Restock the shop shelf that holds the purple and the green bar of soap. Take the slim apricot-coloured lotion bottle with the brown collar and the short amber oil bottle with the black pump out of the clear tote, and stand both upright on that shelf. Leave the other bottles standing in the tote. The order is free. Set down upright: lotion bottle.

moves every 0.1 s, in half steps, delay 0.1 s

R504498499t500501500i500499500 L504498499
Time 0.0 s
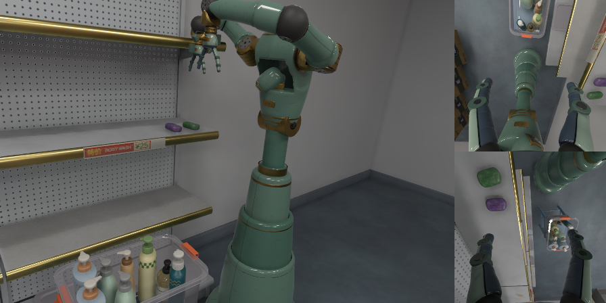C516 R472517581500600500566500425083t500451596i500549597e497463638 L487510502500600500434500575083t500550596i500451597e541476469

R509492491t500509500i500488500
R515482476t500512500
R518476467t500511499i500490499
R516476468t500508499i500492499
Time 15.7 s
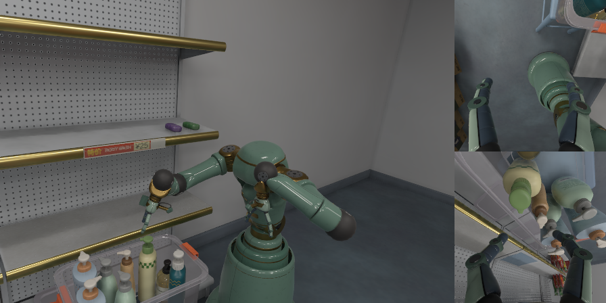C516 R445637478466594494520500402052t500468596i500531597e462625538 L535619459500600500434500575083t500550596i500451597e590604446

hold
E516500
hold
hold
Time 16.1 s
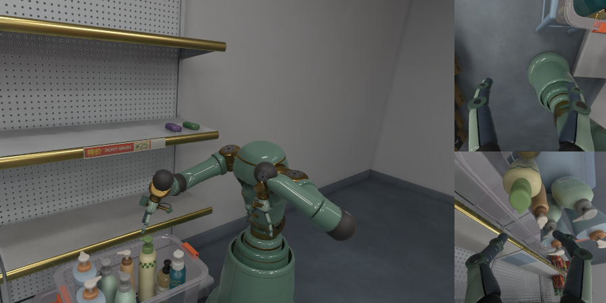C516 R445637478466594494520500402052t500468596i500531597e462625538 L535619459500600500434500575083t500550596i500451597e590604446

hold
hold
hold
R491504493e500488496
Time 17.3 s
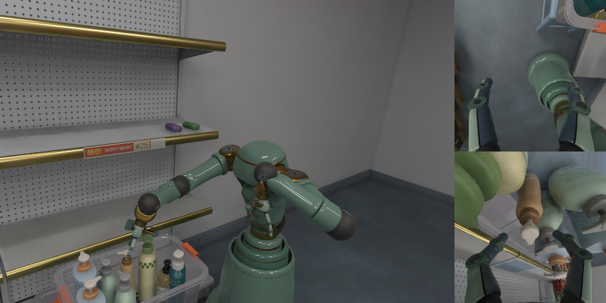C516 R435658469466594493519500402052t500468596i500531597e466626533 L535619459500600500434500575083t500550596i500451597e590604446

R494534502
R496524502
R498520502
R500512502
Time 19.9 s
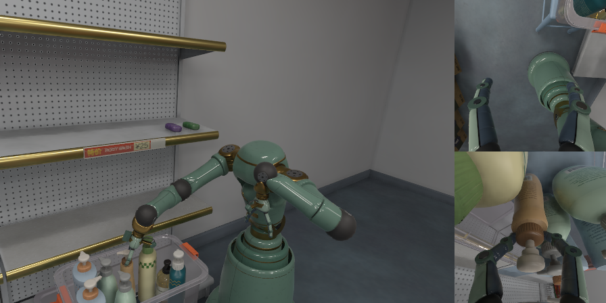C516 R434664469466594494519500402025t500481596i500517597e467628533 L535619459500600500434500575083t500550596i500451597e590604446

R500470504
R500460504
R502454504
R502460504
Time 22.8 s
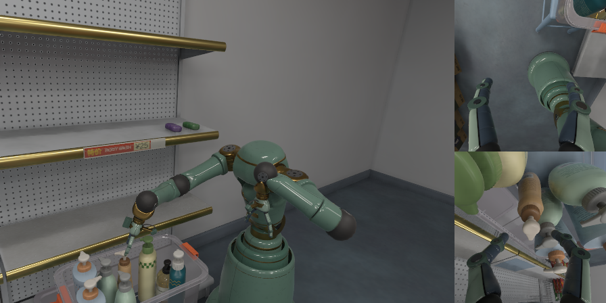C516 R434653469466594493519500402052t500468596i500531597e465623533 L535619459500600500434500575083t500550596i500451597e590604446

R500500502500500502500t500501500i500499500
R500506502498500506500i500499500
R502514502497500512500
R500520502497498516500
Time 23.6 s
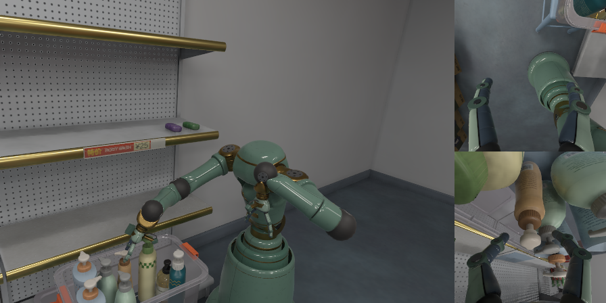C516 R433661469454588491520500402050t500469596i500530597e466629535 L535619459500600500434500575083t500550596i500451597e590604446

R496524500
R496522502
R498516504
R498508504
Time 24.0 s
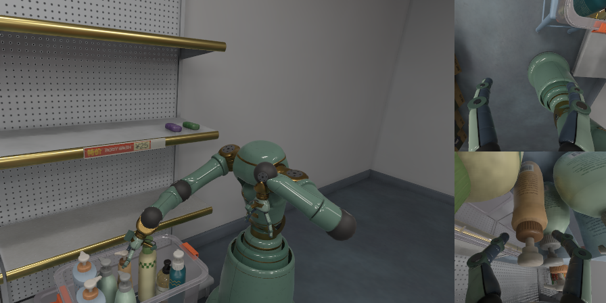C516 R433665469454588491520500402050t500469596i500530597e467630534 L535619459500600500434500575083t500550596i500451597e590604446

R500502502
hold
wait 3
R500496502
hold
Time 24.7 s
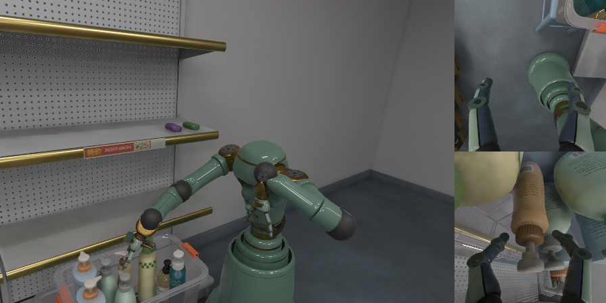C516 R433665468454588491520500402050t500469596i500530597e467630534 L535619459500600500434500575083t500550596i500451597e590604446

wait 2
Rt500504500i500495500
hold
Rt500503500
Rt500504500i500495500
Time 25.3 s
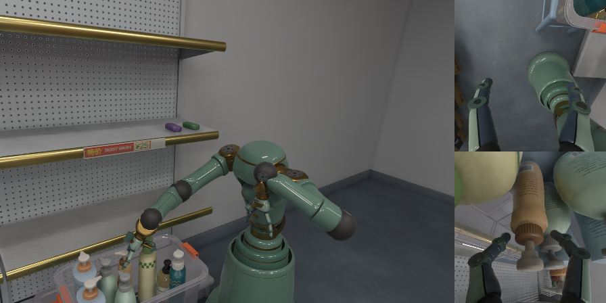C516 R433665468454588491520500402043t500473596i500526597e467630534 L535619459500600500434500575083t500550596i500451597e590604446

Rt500505500i500495500
Ri500495500
Rt500505500i500495500
Rt500505500i500495500
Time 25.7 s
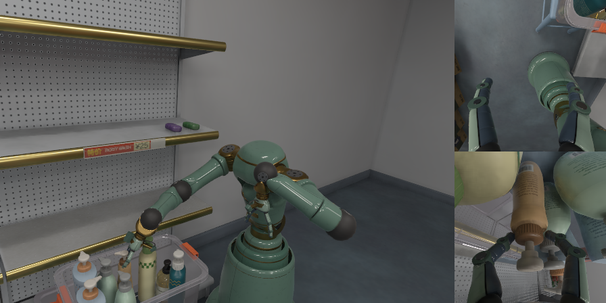C516 R433665468454588491520500402032t500478596i500521597e467630534 L535619459500600500434500575083t500550596i500451597e590604446

Rt500505500i500494500
Rt500499500i500494500
Rt500504499i500494498
Rt500511497i500486495
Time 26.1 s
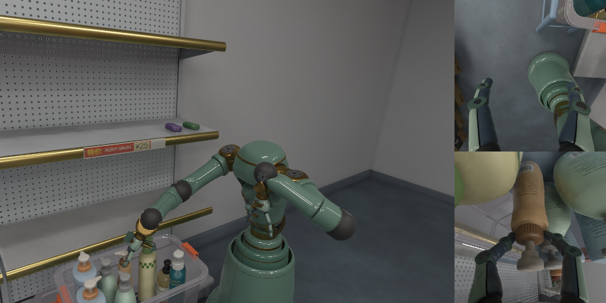C516 R433665468454588491520500402028t500479597i500518597e467630534 L535619459500600500434500575083t500550596i500451597e590604446

Rt500518494i500479491
Rt500518494i500478491
Ri500477490
hold
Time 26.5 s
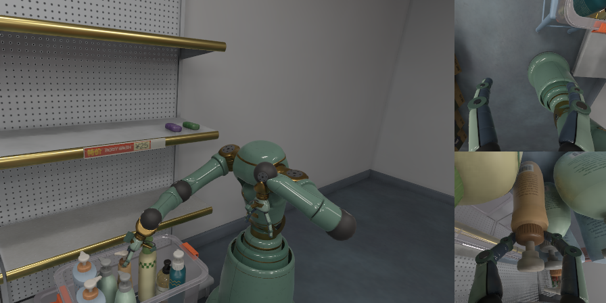C516 R432665468454588491520500402025t500481596i500517597e467630534 L535619459500600500434500575083t500550596i500451597e590604446

hold
R500494502
R500492502
R502488502
R502484504
R500482504
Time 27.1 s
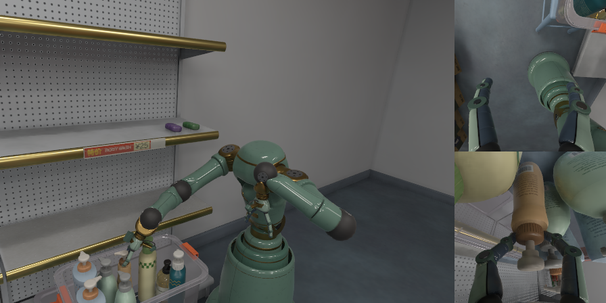C516 R432664468454588491520500402025t500481596i500517597e467629534 L535619459500600500434500575083t500550596i500451597e590604446

R500480504
R502476504
R502478504
R500486502
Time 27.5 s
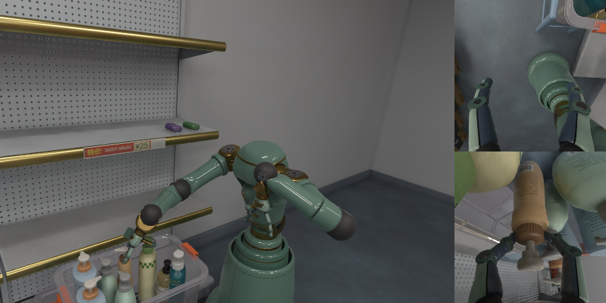C516 R433660468454588491520500402025t500481596i500517597e466628534 L535619459500600500434500575083t500550596i500451597e590604446

hold
hold
R502496504
hold
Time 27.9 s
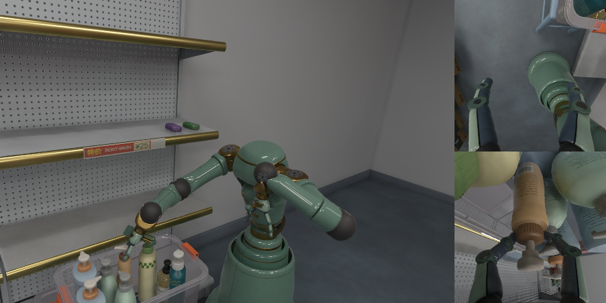C516 R432659468454588491520500402025t500481596i500517597e466628534 L535619459500600500434500575083t500550596i500451597e590604446

hold
hold
hold
hold
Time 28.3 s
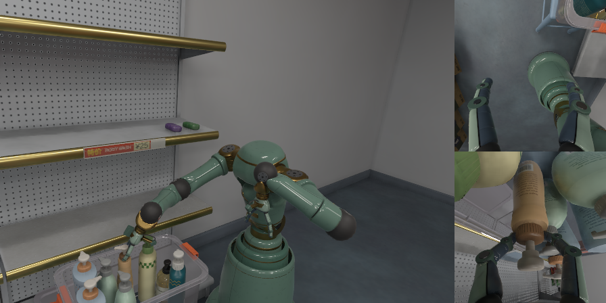C516 R432659468454588491520500402025t500481596i500517597e466628534 L535619459500600500434500575083t500550596i500451597e590604446

R502486502498500500500e506490496 L500490504e496494500
R502470502e512478495 L502476504e498480502
R502456504e516464493 L502462504e500464504
R502448504e518456493 L502450504e496458502
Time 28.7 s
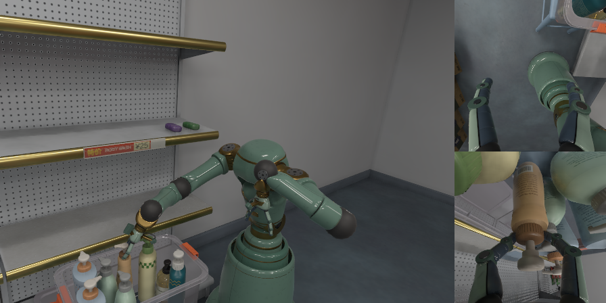C516 R433656468454588490520500402025t500481596i500517597e468624534 L535616459500600500434500575083t500550596i500451597e590600447

R502444504e517452491 L500444504e492456503
R500450504e516452493 L500452502e494458502
R500456504e516452493 L500458502e496462502
R502458502e516452493 L500460502e498462504
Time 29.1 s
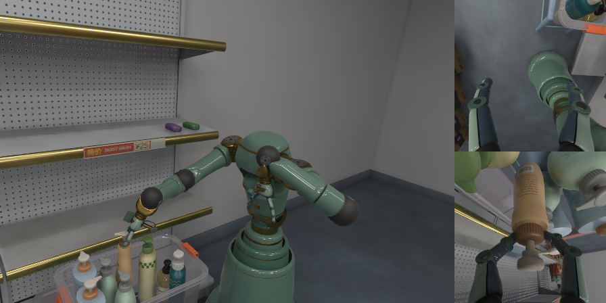C516 R432645468454588491520500402025t500481596i500517597e471614533 L535605459500600500434500575083t500550596i500451597e590590448

R502458502e516452493 L500460502e496462502
R500458504e516454493 L500462504e496464502
R502458504e516454493 L500460504e496464502
R502460504e516454493 L500458502e496462502
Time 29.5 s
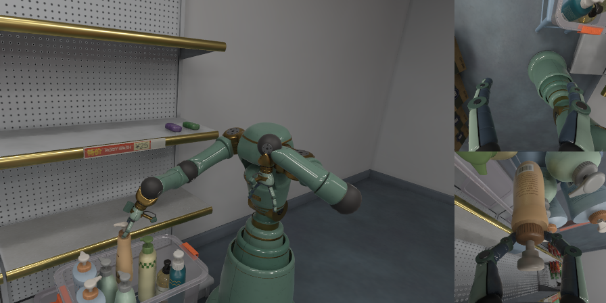C516 R432636468454588491520500402025t500481596i500517597e473605532 L535597459500600500434500575083t500550596i500451597e590581449

R502460504e515454491 L498460502e496464502
R502466504e517454491 L498468502e498466502
R500478504e519458491 L500478502e502472504
hold
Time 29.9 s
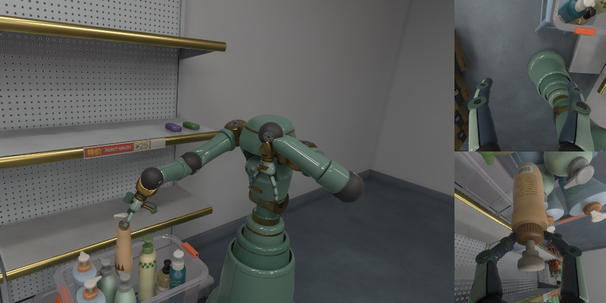C516 R432629468454588491520500402025t500481596i500517597e477596531 L535589459500600500434500575083t500550596i500451597e591574449

L500498504
hold
hold
R502494506
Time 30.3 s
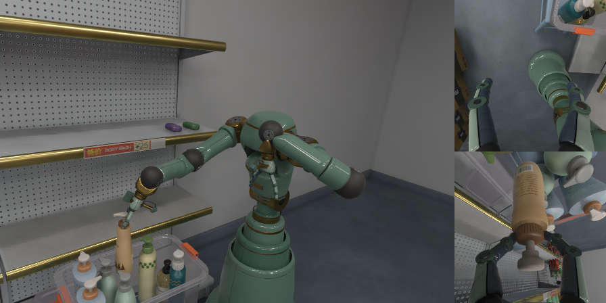C516 R432629468454588491520500402025t500481596i500517597e477595531 L535589459500600500434500575083t500550596i500451597e591574449

hold
hold
R502478504
R502458504
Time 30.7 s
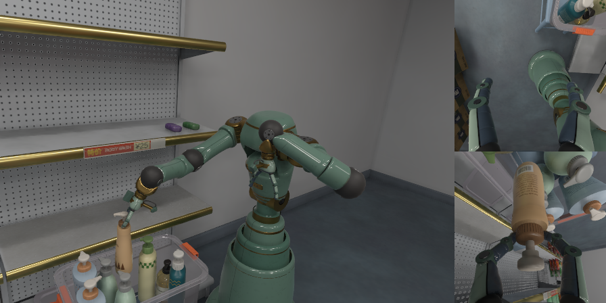C516 R432628468454588491520500402025t500481596i500517597e477595531 L535589459500600500434500575083t500550596i500451597e591574449

R502432504
R502410504
R501396508
R499390512
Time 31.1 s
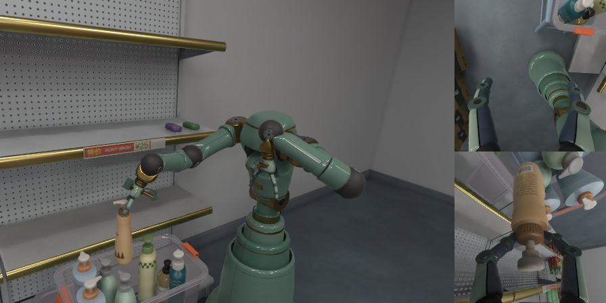C516 R432611468454588491520500402025t500481596i500517597e475588530 L535589459500600500434500575083t500550596i500451597e591574449

R492392525500504504500
R487396539499508510500
R480402552497512512500
R476408560499514514500
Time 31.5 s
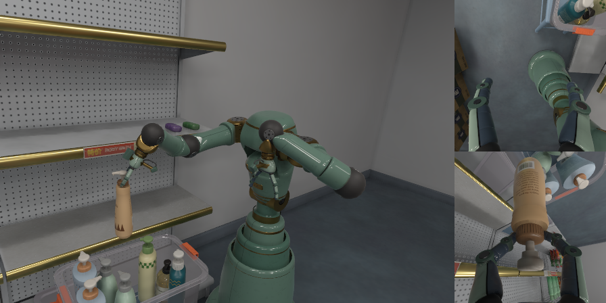C516 R430592474450586492516500401025t500481596i500517597e470580533 L535589459500600500434500575083t500550596i500451597e591574449

R475410564499514514500
R475412564499514514500
R473412564499514514500
R472412562499514514500
